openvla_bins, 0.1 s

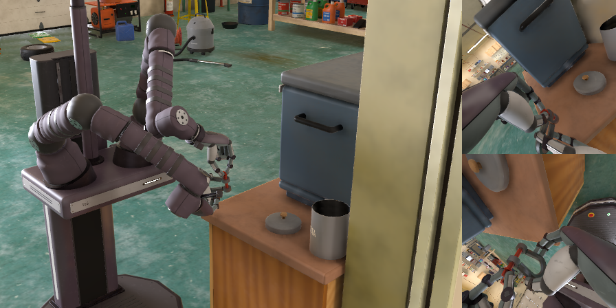R -60 98 1909, 18 -55 81, 16 83 53, 49, tips 15 10 140, 24 73 141, 7 74 141, -9 36 58, -23 36 52. L -21 52 1878, 20 84 50, -83 42 -37, 0, tips 15 -32 140, 16 -50 140, 7 -38 65, -10 -37 58, -23 -35 52. Camera 912, 0 -93 -38

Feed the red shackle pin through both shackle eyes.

128 128 128 128 128 128 76 128 128 128 128 128 128 128 128 128 128 128 128 128 128 128 129 128 128 128 128 128 0 128 128 128 128 128 128 128 128 128 128 128 128 128 128 128
